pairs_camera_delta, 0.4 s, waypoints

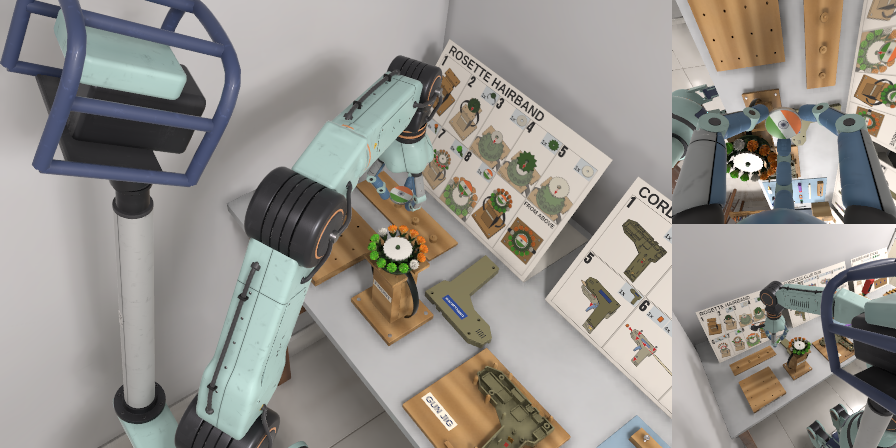R 120 -56 1280, 0 65 76, 100 4 -4, 41, tips 0 -29 147, 24 14 146, -25 14 146. Base. Camera 1959, 0 -65 -76

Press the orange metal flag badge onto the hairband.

position x=-10 y=+44 z=-84 rotation rx=-0.4 ry=+12.9 rz=+15.7 grip=-14 thumb thumb_x=+0 thumb_y=+2 thumb_z=+0 index index_x=-3 index_y=-2 index_z=-1 middle middle_x=+3 middle_y=-1 middle_z=-1
